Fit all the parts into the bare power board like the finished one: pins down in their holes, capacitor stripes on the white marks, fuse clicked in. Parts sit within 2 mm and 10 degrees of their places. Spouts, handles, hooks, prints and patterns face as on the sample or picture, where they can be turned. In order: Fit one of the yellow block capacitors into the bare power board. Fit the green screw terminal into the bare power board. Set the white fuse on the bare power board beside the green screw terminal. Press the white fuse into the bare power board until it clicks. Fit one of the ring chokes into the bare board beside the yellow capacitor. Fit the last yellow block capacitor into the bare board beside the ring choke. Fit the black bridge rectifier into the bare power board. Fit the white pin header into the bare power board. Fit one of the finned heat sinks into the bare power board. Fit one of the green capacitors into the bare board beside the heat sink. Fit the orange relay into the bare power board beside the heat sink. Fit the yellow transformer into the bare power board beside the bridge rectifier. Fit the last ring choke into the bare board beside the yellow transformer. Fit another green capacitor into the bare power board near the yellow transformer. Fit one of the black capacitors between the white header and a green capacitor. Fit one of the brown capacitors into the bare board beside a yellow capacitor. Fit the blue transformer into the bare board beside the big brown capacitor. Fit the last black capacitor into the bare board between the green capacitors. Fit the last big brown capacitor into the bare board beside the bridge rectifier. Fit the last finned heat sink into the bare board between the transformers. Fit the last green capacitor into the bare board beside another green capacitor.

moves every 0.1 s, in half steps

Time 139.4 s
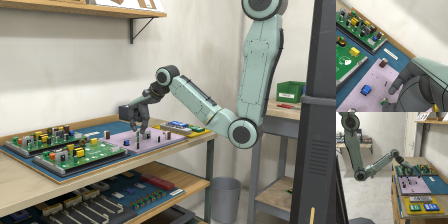C512 R472583563495600504426494567009t520536648i521577650m508552589r487548579e565569506

R517506514
R504502502500500498500
hold
hold
R494508503
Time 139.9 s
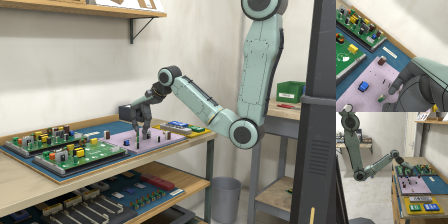C512 R473584564496600504426494567009t520536648i521577650m508552589r487548579e566569505

R488516505
R483524507
R483532507500498500500
R490528503
R498518500t500501500i500499500
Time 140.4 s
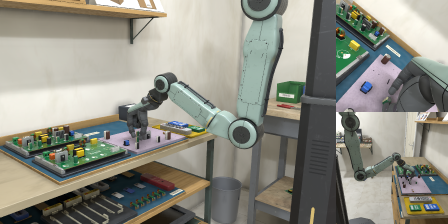C512 R470591565496600504425495566009t520536648i521577650m508552589r487548579e565569506

R502510500t500504500i500496500
hold
R500502500t500504500i500496500
R500500500t500504500i501496500
R500498500i501496500
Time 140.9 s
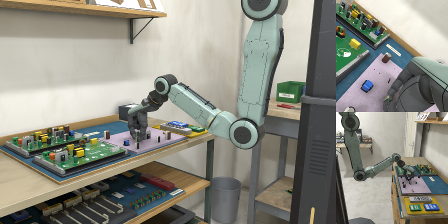C512 R470592565496600504426495567002t520541649i521572650m508552589r487548579e566569505

R500496500t500504500i501496500
R500488500t500502499i500497499
R498478498t500506498i500494498m500500497r500501497
R493464487t501509497i501491497m500500496r500500496
R484454472m500500496
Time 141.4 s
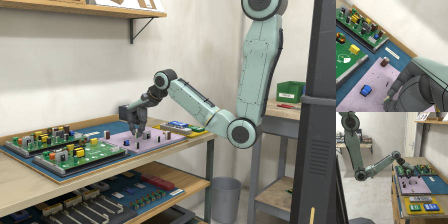C512 R469586563496600504426494567000t519542648i521570650m508552586r487548576e564569506

R469462449t501510497i501491497m500500496r500500497
R456480428m500500496r500500497
R450492415m500500496r500500497
R448498413m500500496r500501497
R448500411m500500496r500501497
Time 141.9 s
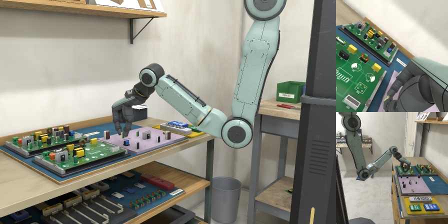C512 R457582543496600504426494567000t519542648i521570650m508552580r487549572e558569505

R448500411
R448500413m500501497r500501497
R448500413
R452500415
R455498422m500501499r500502499
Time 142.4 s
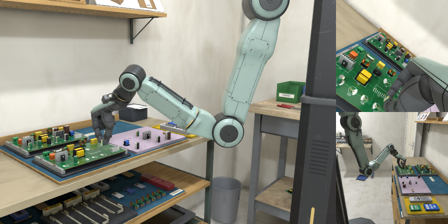C512 R443582519496600504426494567000t519543648i521570650m508554576r487550568e547567502

R465500441
R479500464
R489500485
hold
R500500500500502502500
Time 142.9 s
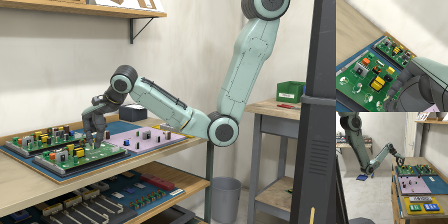C512 R438582512496600504426494567000t519543648i521570650m508554576r487552567e542565499

hold
R502500500500500500500
hold
R500506500500504500500
R498512500500510500500
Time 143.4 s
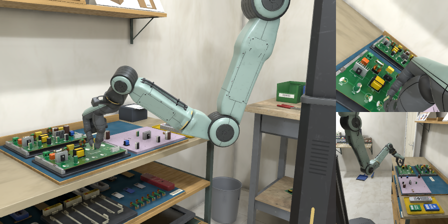C512 R438582512496600504428494569000t519543648i521570650m508554576r487552567e543566499

R498518500
R500520500
R500520500
R500518500
R500514500
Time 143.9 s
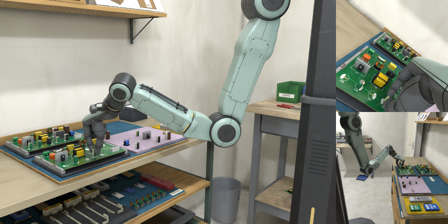C512 R438588512496600504429494570000t519543648i521570650m508554576r487552567e544566499

R500512500
hold
Rt502509497
hold
hold
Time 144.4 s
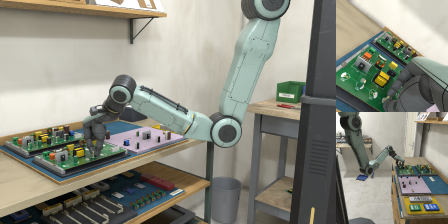C512 R438589512496600504429494570000t520542648i521570650m508554576r487552567e545566499

R500500500t501505499i501496499
R500502500t499500500i500500501
Ri500501500
R500500500t500499500
Ri500501499
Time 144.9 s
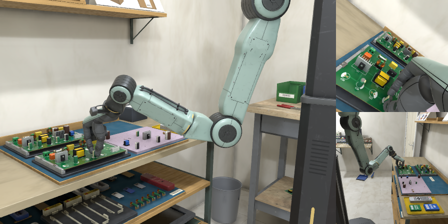C512 R438589512496600504429494570003t519541648i521571650m508554575r487552567e545566499

R500496500t501498500
R500492500t500497500i499503500
R502486502
R511478511m500499505r500498504
R526474522t500499500i500502500r500497507
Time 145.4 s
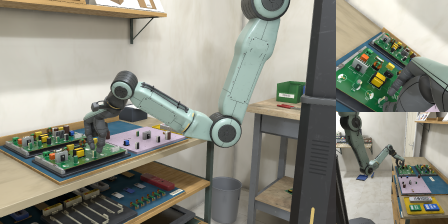C512 R440585513496600504429494570007t519538648i521575650m508553578r487551570e544566499

R546480542t500496500i499504500m500499509r500497508
R565490560500498500500i500503500m499500505r500499507
R576496571m499501505r500500505
R580500574500498498500m500500503r500500503
R578500573m500500503
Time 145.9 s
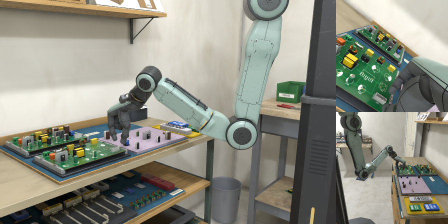C512 R459583531496600504428494569012t519534648i521578650m508553587r487549579e559569503

R578500573m500500502
R578500573500498500500m500500502
R578500573
R578502573m500499502
R576502571502500498500
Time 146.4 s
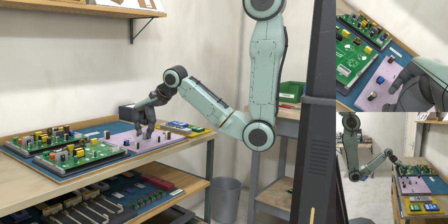C512 R480583551495600503427494568012t519534648i521578650m508552589r487549579e575570500

R572504567
R569506563500498498500
R554508549
R535506535
R518504518
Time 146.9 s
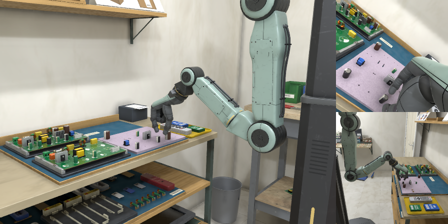C512 R495584564496600503426495567012t519534648i521578650m508552590r487549579e579569495

hold
hold
R494504503
R487512507502498500500
R485522507
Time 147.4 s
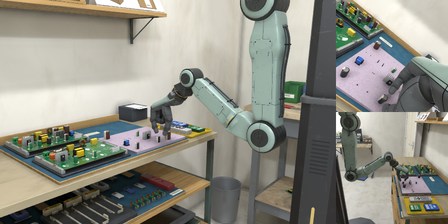C512 R493586565496600504426495567012t519534648i521578650m508552590r487549579e578569495

R488528505500498500500
R494522503
R498516500t500501500i500498500
R500508500t500504500i500495500
R500504500i500495500
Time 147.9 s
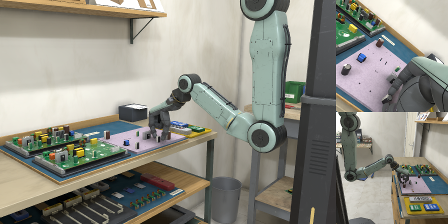C512 R492591566496600504425495566008t519536648i521575650m508552590r487549579e579569495

Rt500504500i500495500
Rt500503500i500495500
Rt500503500i501495500
R500496500t501500500i500498499
R500488500t501504499i501495498m500500498r500500499
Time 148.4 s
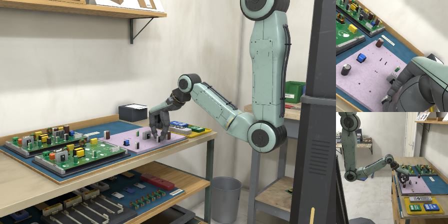C512 R492590566496600504425495566004t520538649i521571650m508552590r487549579e579569495

R498478498t501508498i502492497m500499496r500500496
R489460489t500510497i501491497
R476448476t500510497i501491497m500500496r500500496
R456458456m500500496r500500497
R436474436t501509498m500500496r500500497
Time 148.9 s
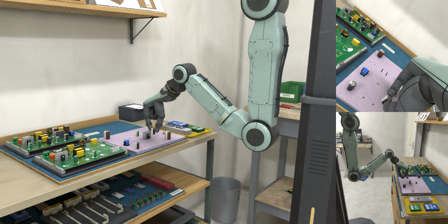C512 R485580559496600504425494566002t519540648i521570650m508552583r487549573e575570499

R426486427m500500496r500501497
R424496427
R425500425m500500496r500501497
R423500423
R423502423m500501497r500501497
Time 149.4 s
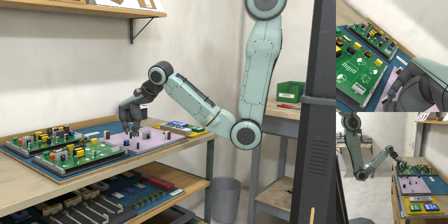C512 R464579538496600504425495566002t519540648i521570650m508552578r487550569e564569503

R423500423498502500500
R425500425
R430500429t502509497m500501499r500501499
R447500445
R467498465
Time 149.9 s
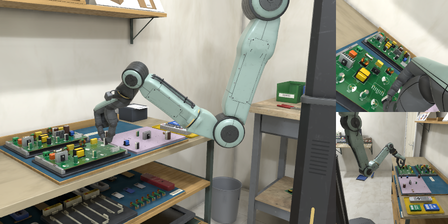C512 R446580520497600504426495567003t520540648i521570650m508554576r487552567e548567502

R485500485
hold
R500500502
hold
hold
hold
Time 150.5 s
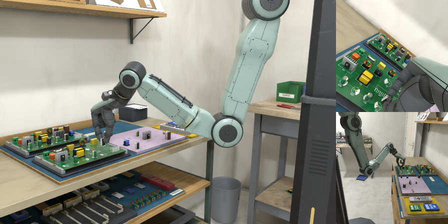C512 R445579519497600503426495567003t520540648i521570650m508554576r487552567e546567501

R502508502
R502516502500498500500
R502524502
R500526502
R500524500
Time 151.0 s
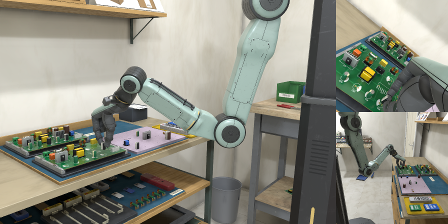C512 R445584519497600503425495566003t520540648i521570650m508554576r487552567e549567501

R500518500
R500514500
R500510500
R500506500
hold
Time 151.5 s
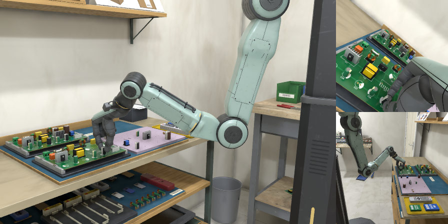C512 R445588519497600503425495566003t520540648i521570650m508554576r487552567e551568501

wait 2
Rt501505499i501496499
R500502500t500499500i500499500
Ri500501500
R500500500
R500498500t500499500i500501500
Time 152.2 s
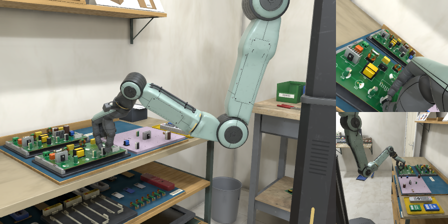C512 R445588519496600503425495566005t520538648i521571650m508554576r487552567e551568501

Ri500501500
R500498500t500497500i499503500
hold
Ri499504500m500500502r500498504
Rm500500505r500497507
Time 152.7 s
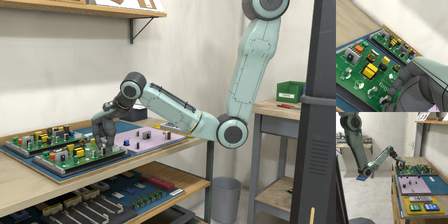C512 R445588519496600503425495566010t519535648i521575650m508554577r487551568e551568501

Rm500499505r500497508
R500492500i500501500m500499508r500499507e502494500
R500480500r500500505e502482500
R500468500m500501505r500500503e502468500
R500458500m500500503r500500502e502460500
